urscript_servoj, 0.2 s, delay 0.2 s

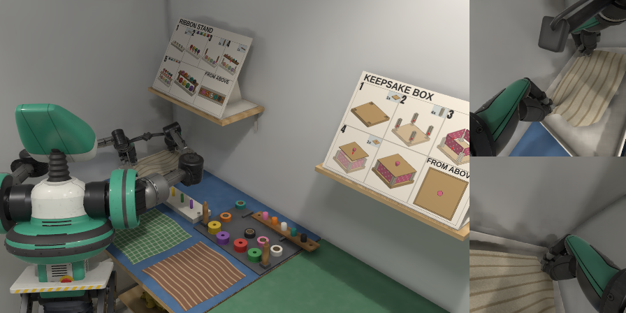R joints 101 47 -80 65 66 -45 16, 784 -328 74, 24 -7 -97, 97 13 22, 0, tips 15 40 124, 21 50 125, 4 50 125, -12 47 122, -27 49 109. L joints 107 -7 -87 61 47 -73 81, 661 -171 77, 12 -14 -98, -99 -9 -10, 0, tips 14 -46 123, 22 -48 125, 5 -49 125, -13 -47 122, -28 -48 110. Torso joints 113. Base. Camera -1342 -419 1165, 88 -8 -47, -9 -100 1
servoj([1.7698, 0.8186, -1.3998, 1.1389, 1.1495, -0.7818, 0.2762]) # right
rq_move(255) # right
set_thumb([0.015, 0.040, 0.124]) # right
set_index([0.021, 0.050, 0.125]) # right
set_middle([0.004, 0.050, 0.125]) # right
set_ring([-0.012, 0.047, 0.122]) # right
set_little([-0.027, 0.049, 0.109]) # right
servoj([1.8660, -0.1233, -1.5229, 1.0681, 0.8286, -1.2807, 1.4190]) # left
rq_move(255) # left
set_thumb([0.014, -0.046, 0.123]) # left
set_index([0.022, -0.048, 0.125]) # left
set_middle([0.005, -0.049, 0.125]) # left
set_ring([-0.013, -0.047, 0.122]) # left
set_little([-0.028, -0.048, 0.110]) # left
set_torso([0.113])
set_base([0.000, 0.000, 0.0000])

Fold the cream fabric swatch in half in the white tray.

servoj([1.7811, 0.8294, -1.4217, 1.1580, 1.1378, -0.7658, 0.3025]) # right
set_thumb([0.019, 0.073, 0.107]) # right
set_index([0.019, 0.030, 0.116]) # right
set_middle([0.005, 0.041, 0.120]) # right
set_little([-0.027, 0.050, 0.109]) # right
servoj([1.8669, -0.1233, -1.5226, 1.0687, 0.8287, -1.2818, 1.4190]) # left
rq_move(254) # left
set_thumb([0.020, -0.076, 0.107]) # left
set_index([0.019, -0.030, 0.117]) # left
set_middle([0.005, -0.040, 0.120]) # left
set_base([0.000, 0.000, 0.0001])
